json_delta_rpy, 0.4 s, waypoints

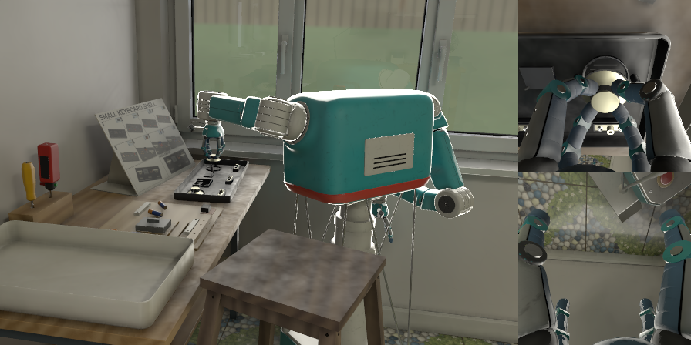R 152 -253 553, -2 2 -100, 99 13 -2, 126, tips 0 -73 123, 72 0 123, 0 72 123, -72 0 123. L 628 181 792, 0 0 -100, 99 11 0, 24, tips 0 18 123, 18 0 122, 0 -19 123, -20 0 122. Base. Camera -1072 1027 1291, 81 -51 -29, -52 -85 3

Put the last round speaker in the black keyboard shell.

{"right": {"position": {"x": -0.3, "y": 0.0, "z": 0.1}}, "left": {"position": {"x": -1.2, "y": -0.5, "z": -25.5}, "rotation": {"roll": 0.0, "pitch": 0.0, "yaw": 0.5}, "grip": 0.07, "thumb": {"thumb_x": 0.0, "thumb_y": -13.4, "thumb_z": -6.3}, "index": {"index_x": -21.0, "index_y": 3.0, "index_z": -12.0}, "middle": {"middle_x": -2.0, "middle_y": 21.0, "middle_z": -11.0}, "ring": {"ring_x": 25.0, "ring_y": 3.0, "ring_z": -15.0}}}
